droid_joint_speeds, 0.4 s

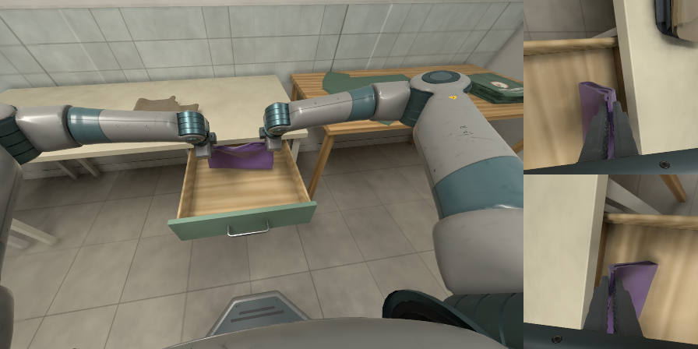R joints 96 31 -105 109 51 -72 -1, 717 -119 844, 61 0 -79, -79 0 -61, 7. L joints 95 31 -105 109 50 -72 -1, 718 119 839, 62 0 -79, 79 0 62, 8. Torso joints 583. Base. Head -8 48. Camera 134 -11 1306, 66 -9 -75, -14 -99 0

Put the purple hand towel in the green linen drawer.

[-0.02, 0.00, 0.01, -0.07, -0.01, 0.06, -0.04, 0.95, -0.02, -0.02, -0.02, -0.09, -0.01, 0.06, -0.03, 0.97, -0.002, 0.000, 0.000, 0.000, 0.00, 0.00]
